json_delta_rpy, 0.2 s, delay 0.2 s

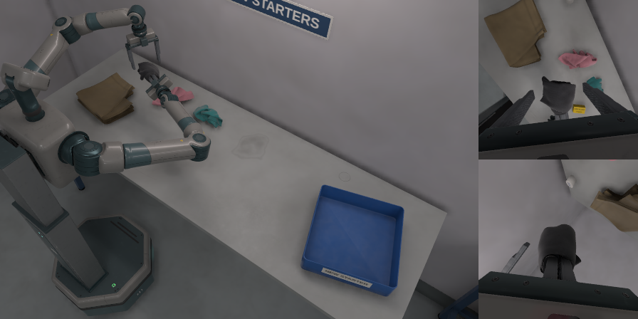R 678 83 319, 38 93 0, -81 33 -49, 4. L 687 94 367, 0 0 -100, 92 -38 0, 124. Base. Camera -326 -1199 1565, 51 36 -78, 59 -81 2

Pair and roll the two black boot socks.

{"right": {"grip": 0.00}, "left": {"position": {"x": -1.0, "y": 0.4, "z": -17.4}, "rotation": {"roll": -0.2, "pitch": 0.0, "yaw": 0.0}}}
